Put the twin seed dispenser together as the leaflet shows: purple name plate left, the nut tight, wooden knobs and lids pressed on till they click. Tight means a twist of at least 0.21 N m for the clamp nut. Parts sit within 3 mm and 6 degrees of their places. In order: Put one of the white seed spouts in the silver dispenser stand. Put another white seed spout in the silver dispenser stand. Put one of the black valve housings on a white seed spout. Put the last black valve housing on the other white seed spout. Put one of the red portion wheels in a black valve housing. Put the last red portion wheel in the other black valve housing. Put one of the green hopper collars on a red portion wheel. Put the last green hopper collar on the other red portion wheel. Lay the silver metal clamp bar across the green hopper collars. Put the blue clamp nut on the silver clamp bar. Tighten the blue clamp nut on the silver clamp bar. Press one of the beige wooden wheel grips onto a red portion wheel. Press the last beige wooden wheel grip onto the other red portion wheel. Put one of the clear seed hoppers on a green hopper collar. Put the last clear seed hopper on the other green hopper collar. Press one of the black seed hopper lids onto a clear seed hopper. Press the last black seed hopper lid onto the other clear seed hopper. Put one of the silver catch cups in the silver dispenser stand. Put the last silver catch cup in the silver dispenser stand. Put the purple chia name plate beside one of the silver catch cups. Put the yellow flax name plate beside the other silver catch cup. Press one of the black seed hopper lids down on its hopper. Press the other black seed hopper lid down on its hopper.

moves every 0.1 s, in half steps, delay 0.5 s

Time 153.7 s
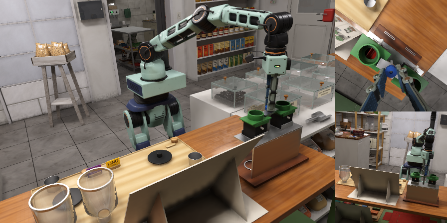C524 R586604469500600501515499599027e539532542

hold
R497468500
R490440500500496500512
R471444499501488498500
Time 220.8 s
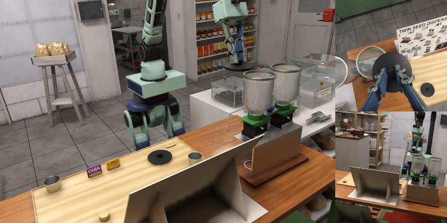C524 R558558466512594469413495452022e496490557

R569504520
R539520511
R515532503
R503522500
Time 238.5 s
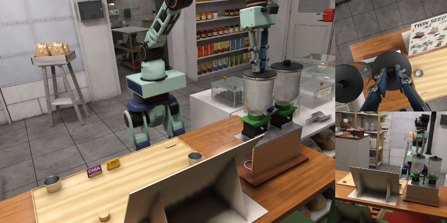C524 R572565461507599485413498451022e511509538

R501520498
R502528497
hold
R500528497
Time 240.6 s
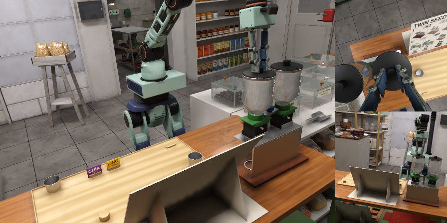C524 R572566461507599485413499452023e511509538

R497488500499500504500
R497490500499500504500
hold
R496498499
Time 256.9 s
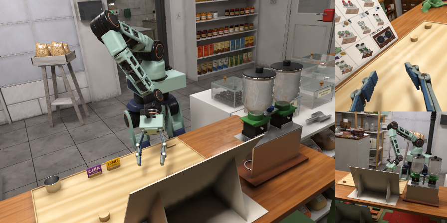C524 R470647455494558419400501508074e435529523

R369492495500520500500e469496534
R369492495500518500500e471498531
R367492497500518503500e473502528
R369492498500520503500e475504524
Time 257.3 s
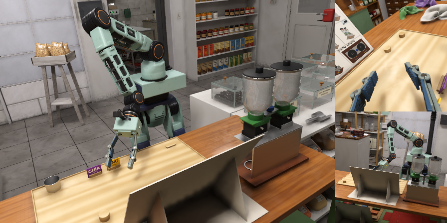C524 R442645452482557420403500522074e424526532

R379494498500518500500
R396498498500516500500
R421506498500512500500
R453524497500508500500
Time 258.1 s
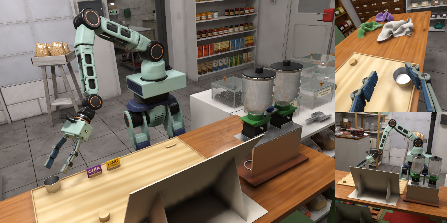C524 R383643449460558429413500549074e411527544

hold
R507518497
R509536494
R506544495e488540489
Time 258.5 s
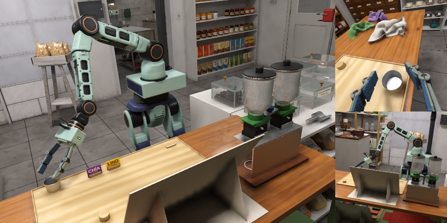C524 R379648449458558430414500551074e409532543

R503536500
R500520503
hold
R500500500
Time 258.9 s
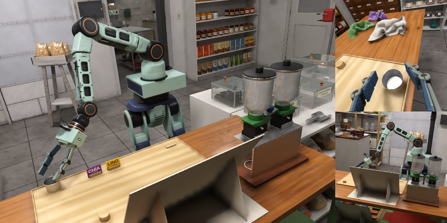C524 R380651449458558430414500551074e409533542

R500500500500500500460
R500500500500500500460
R500500500500500500460
R500500500500500500460
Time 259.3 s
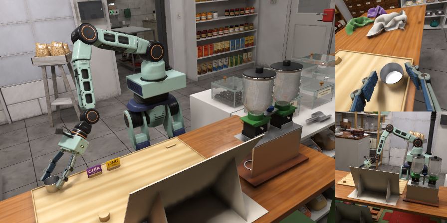C524 R380657448458558430414500551074e407540540

R500500500500500500490
R500500500500500500490
R500500500500500500490
hold
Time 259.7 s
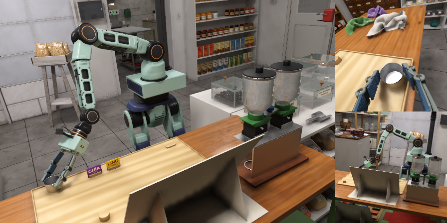C524 R380657448458558430414500551056e407540540

hold
hold
hold
R502474501
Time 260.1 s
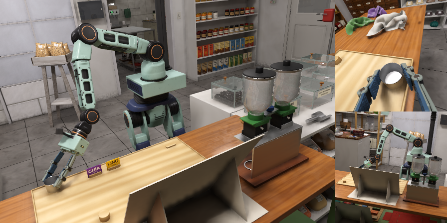C524 R380657448458558430414500551054e407540540

R507452500500498500500
R529460501500496500500
R555482502499492502500
R587494502499486502500e508490496
R609498506497482500500
R623498506497480500500
R627500504497480500500
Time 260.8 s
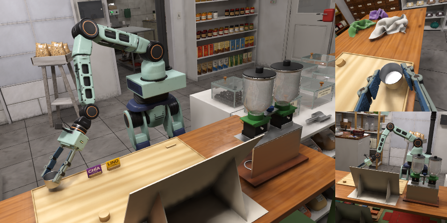C524 R382651449459557429414500550054e409535541

R629500505500478500500e523498477
R629500505500478500500e521502478
R626498506497480500500
R629500508497478500500
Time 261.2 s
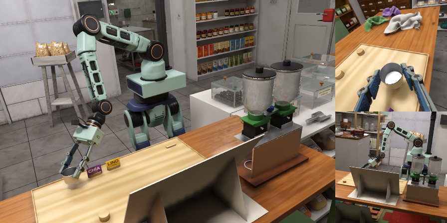C524 R402649450466556424409500541054e412531540

R629500508498478499500e533510467
R628500510498480499500e534512465
R628500510498480499500e539514462
R628500510497478500500e545516461
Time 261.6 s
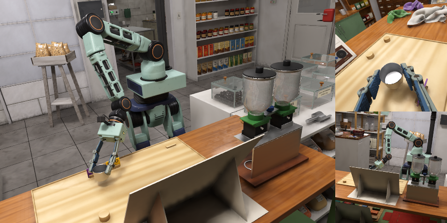C524 R431649452479555420403500525054e417531535

R630502511499478502500e550518460
R631500512498478499500e552520461
R630500514498478499500e555520463
R627502514498480499500e559520466
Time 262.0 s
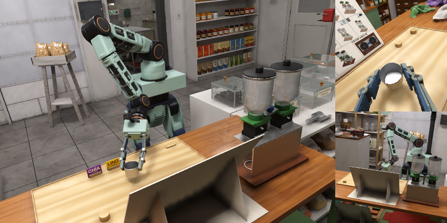C524 R459649454492554416401500510054e425533527

R632502515498478499500e563522466
R629500515498478499500e565520470
R626502516498480499500e566520473
R629502515498478499500e572522478
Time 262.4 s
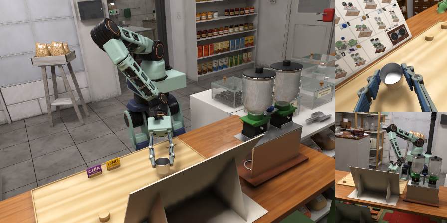C524 R488649457505553415400500494054e436536518

R632502517498478499500e573520480
R629500518497478500500e570520484
R627500518498478499500e571520489
R625502517500480500500e569518492
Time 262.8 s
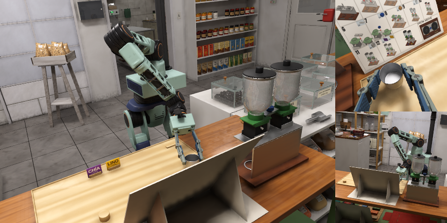C524 R516649460519552416402500478054e450541510

R611502512500482500500e559518496
R591502503498486499500e548516497
R562506485498490499500
R537508472
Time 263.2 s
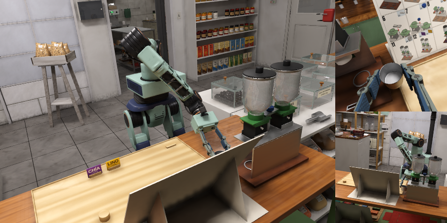C524 R544650464532550420407499463054e466546506

R515504479
R503502492
hold
hold
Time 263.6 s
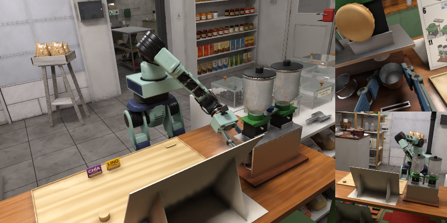C524 R567650466541550423412499452054e480550505

hold
R499504502504500501500
R499510502506500502500
R500508500504500501500
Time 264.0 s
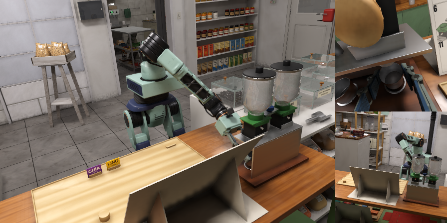C524 R571651462542550424413499451054e483551505

R500506500
R498504503
R497504505502500501500
R498504503503500502500
R500502500507500505500
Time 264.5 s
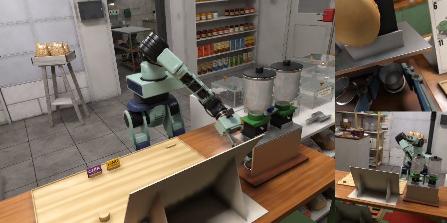C524 R570653462542552425413500451054e483551505

R501504498508500506500
R501504498507500505500
R498502499505500503500
R498502499
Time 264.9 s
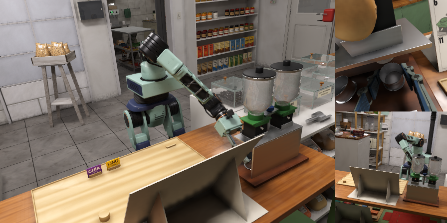C524 R570654463541553426413500451054e483551505

R497502500500500500500
hold
hold
R499502502500500500510
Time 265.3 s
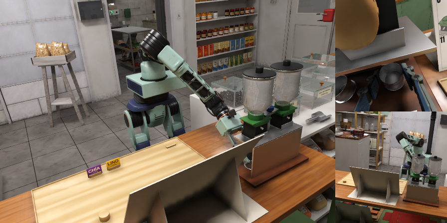C524 R570654462540557428413500451054e484549505

hold
hold
R500498497
hold
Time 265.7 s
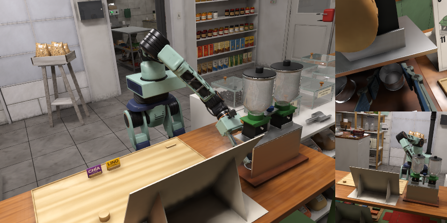C524 R570654462540558429413500451054e484548505

hold
hold
R483490527e483494500
R463484552e472482502
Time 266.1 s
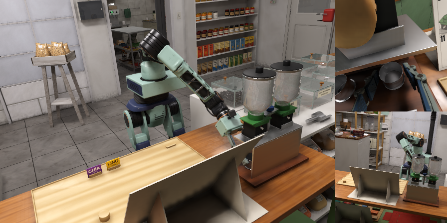C524 R570655462540558429413500451065e484549505

R440480553502500501500e459472506
R420484537
R399488512502500501500
R387490494504500501500e403464520
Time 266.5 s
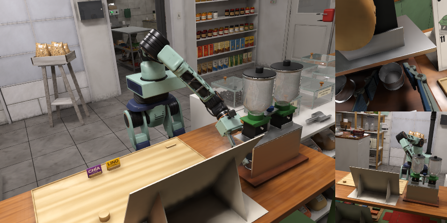C524 R570654463540558429413500451065e484548505

R377490487e393464527
R376490486503500502500e399464536
R377492487503500502500e398464543
R377492487503500502500e403466551
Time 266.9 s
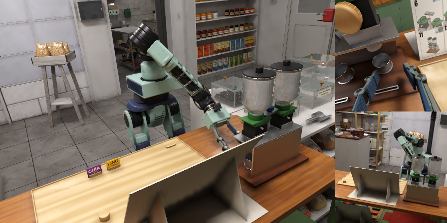C524 R555650472540559429413500451065e474543507

R377492487503500502500e408468557
R376490488503498502500e408472567
R375490490503500502500e409476573
R377492494503500502500e414484576
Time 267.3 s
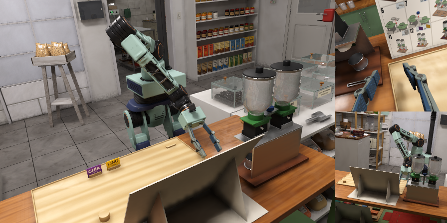C524 R528648469539561431413500451065e452535512

R376492496503500502500e417490583
R379492498504500501500e420500585
R375492497504500501500e420508593
R374494502503500502500e421522598
